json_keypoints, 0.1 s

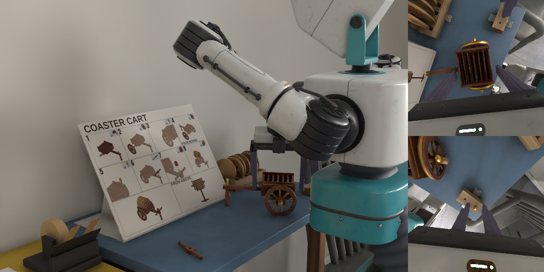R 307 -281 51, -15 -9 -98, 50 -86 0, 35. L 313 -68 73, 14 -22 -97, -87 -50 -1, 114. Camera -361 1077 492, 62 -76 -21, -78 -63 -1
{"right": {"points": [325.0, -270.1, 168.7, 292.9, -256.7, 50.6, 320.7, -304.4, 50.5]}, "left": {"points": [296.2, -40.9, 188.9, 254.3, -101.4, 72.7, 370.7, -34.2, 73.4]}}

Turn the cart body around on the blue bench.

{"right": {"points": [325.0, -269.4, 159.8, 302.0, -270.8, 41.6, 312.0, -288.4, 41.6]}, "left": {"points": [296.6, -40.7, 189.1, 254.1, -101.6, 73.2, 370.8, -34.1, 73.4]}}
